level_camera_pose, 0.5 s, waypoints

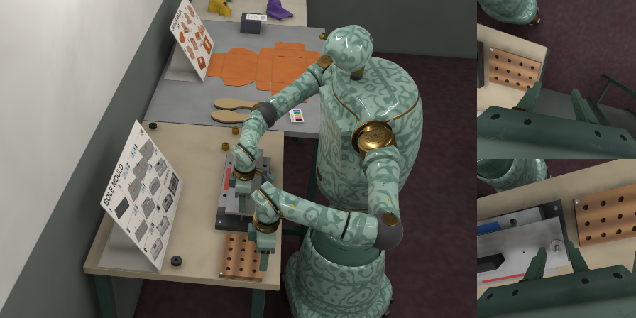R 55 1164 1273, -1 100 0, -8 0 -100, 41. L 105 1090 981, -1 100 -1, 0 -1 -100, 59. Base. Camera 1262, 2 61 79, 100 -4 0
R514791568499600500492500400041 L526772495499600499500499400059 B500500500

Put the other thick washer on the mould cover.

R516781587500600500491500400048
